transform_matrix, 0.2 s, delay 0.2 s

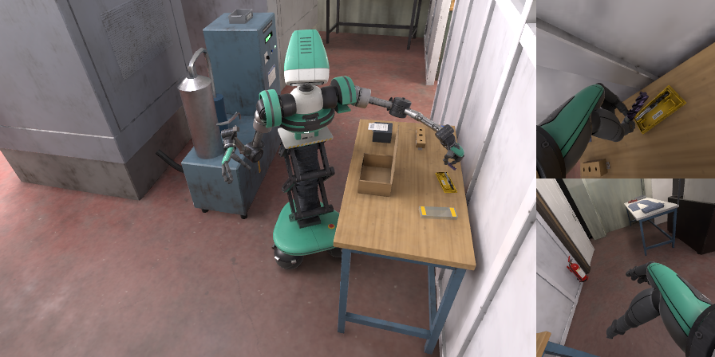R 364 -436 258, 66 44 -61, 58 -82 3, 96, tips 15 -12 123, 21 106 124, 4 106 125, -13 107 122, -28 104 102. L 471 600 132, -31 -6 -95, -30 -94 15, 3, tips 16 -35 124, 16 -60 125, 7 -45 62, -10 -42 56, -22 -42 51. Base. Camera 1724 -510 1302, -77 12 -63, 22 97 -9
right matrix: 0.487 0.578 0.655 0.364 0.370 -0.816 0.445 -0.436 0.791 0.026 -0.611 0.258; gripper: 0.096; thumb: 0.015 -0.012 0.123; index: 0.021 0.106 0.124; middle: 0.004 0.106 0.125; ring: -0.013 0.107 0.122; little: -0.028 0.104 0.102
left matrix: 0.903 -0.298 -0.309 0.471 -0.330 -0.942 -0.057 0.600 -0.274 0.154 -0.949 0.132; gripper: 0.003; thumb: 0.016 -0.035 0.124; index: 0.016 -0.060 0.125; middle: 0.007 -0.045 0.062; ring: -0.010 -0.042 0.056; little: -0.022 -0.042 0.051
base: 0.000 0.000 0.000

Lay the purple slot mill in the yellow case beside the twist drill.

right matrix: 0.487 0.578 0.655 0.363 0.369 -0.816 0.445 -0.437 0.792 0.025 -0.611 0.257
left matrix: 0.883 -0.317 -0.345 0.468 -0.351 -0.936 -0.037 0.602 -0.311 0.153 -0.938 0.135; gripper: 0.000; thumb: 0.017 -0.049 0.119; index: 0.018 -0.046 0.120; middle: 0.007 -0.045 0.063; ring: -0.010 -0.042 0.057; little: -0.021 -0.041 0.052
